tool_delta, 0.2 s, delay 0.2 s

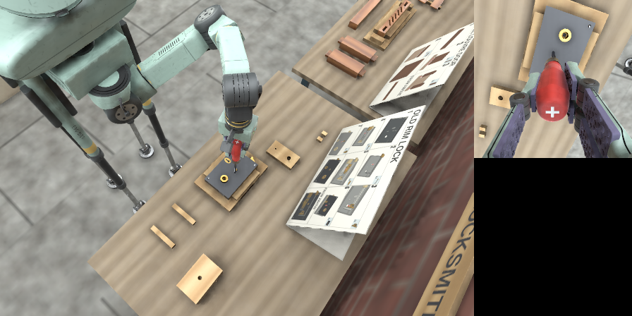R 20 743 389, 0 100 -3, -93 1 38, 26. Base. Camera 930, 2 90 44, 100 -3 0

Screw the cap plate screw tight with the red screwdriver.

R499502502497501604474 B500500500
